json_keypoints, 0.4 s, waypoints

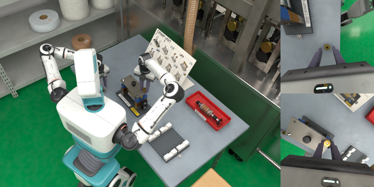R 454 -46 178, 0 0 -100, 12 -99 0, 28. L 388 269 52, 0 0 -100, -97 23 0, 45. Base. Camera -440 -624 1422, 53 36 -77, 57 -82 0
{"right": {"points": [454.0, -45.7, 298.2, 451.0, -21.5, 178.3, 456.7, -69.6, 178.2]}, "left": {"points": [388.2, 268.9, 172.4, 356.7, 276.0, 52.3, 420.0, 261.2, 52.5]}, "base": [0.0, 0.0, 0.000]}

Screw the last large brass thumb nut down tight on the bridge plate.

{"right": {"points": [454.6, -46.0, 298.5, 460.7, -37.8, 178.6, 448.4, -53.6, 178.5]}, "left": {"points": [389.3, 268.6, 173.1, 357.9, 275.7, 53.1, 421.2, 260.8, 53.2]}, "base": [0.2, -0.2, 0.000]}
